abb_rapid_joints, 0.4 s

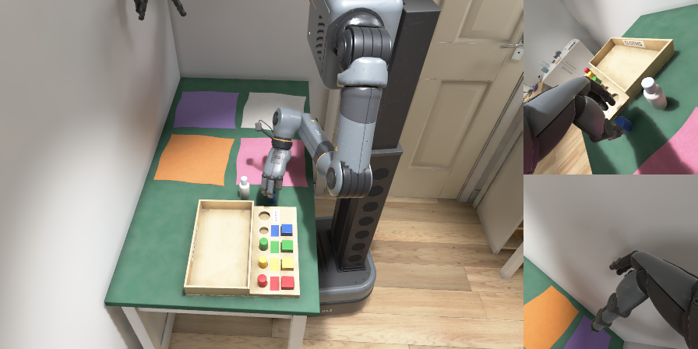R joints 62 67 -31 108 -114 91 -134, 553 -160 527, 0 0 -100, 100 0 0, 96, tips 17 -13 122, 29 106 123, 6 107 125, -18 107 121. L joints 6 37 -82 116 -7 -112 149, 262 142 80, -1 1 -100, -38 -93 0, 41, tips 17 -18 124, 26 -75 124, 6 -76 125, -13 -40 67. Torso joints 849. Base. Camera 378 1017 1051, -7 -69 -72, -100 10 0
T_ROB_R: MoveAbsJ [61.5,67.2,-31.3,107.9,-113.9,91.1,-134.5], vmax, fine, tool0;
T_ROB_R: g_MoveTo 96.0;
T_ROB_R: Set_thumb [16.8,-12.7,121.9];
T_ROB_R: Set_index [29.1,106.0,123.5];
T_ROB_R: Set_middle [5.6,107.0,124.6];
T_ROB_R: Set_ring [-18.0,106.8,121.1];
T_ROB_L: MoveAbsJ [6.0,37.3,-82.0,115.7,-7.2,-112.2,149.2], vmax, fine, tool0;
T_ROB_L: g_MoveTo 41.2;
T_ROB_L: Set_thumb [16.7,-17.8,123.8];
T_ROB_L: Set_index [26.1,-75.5,124.5];
T_ROB_L: Set_middle [5.6,-75.6,124.8];
T_ROB_L: Set_ring [-13.1,-40.3,66.6];
Set_torso [849.2];
Set_base [0.0,0.0,0.0];

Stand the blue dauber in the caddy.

T_ROB_R: MoveAbsJ [61.5,67.3,-31.2,107.8,-113.8,91.1,-134.6], vmax, fine, tool0;
T_ROB_L: MoveAbsJ [2.3,33.7,-79.5,108.2,-11.1,-107.1,147.1], vmax, fine, tool0;
T_ROB_L: g_MoveTo 41.8;
T_ROB_L: Set_thumb [16.8,-18.0,123.8];
T_ROB_L: Set_index [26.0,-75.7,124.5];
T_ROB_L: Set_middle [5.6,-75.3,124.7];
T_ROB_L: Set_ring [-13.3,-40.2,65.9];
Set_torso [848.3];
